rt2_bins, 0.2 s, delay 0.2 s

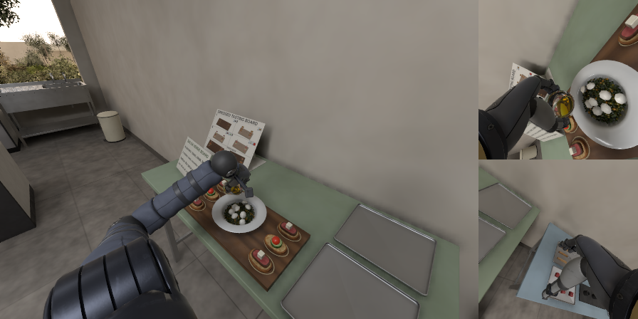R 501 -260 313, 0 0 -100, 100 0 0, 96, tips 15 -12 123, 21 106 124, 4 106 125, -13 107 122, -28 104 102. L 452 523 166, -4 44 -90, -100 -9 0, 51, tips 15 -13 124, 24 -79 125, 6 -78 126, -10 -43 56, -22 -41 51. Base. Camera 107 70 619, 54 67 -51, 78 -63 0

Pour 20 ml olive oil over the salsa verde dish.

0 128 128 128 128 128 128 0 128 128 128 128 128 128 128 128 128 128 128 128 128 128 128 128 128 128 132 128 128 160 128 128 128 128 128 128 128 128 128 128 128 128 128 128 128 128 128 128
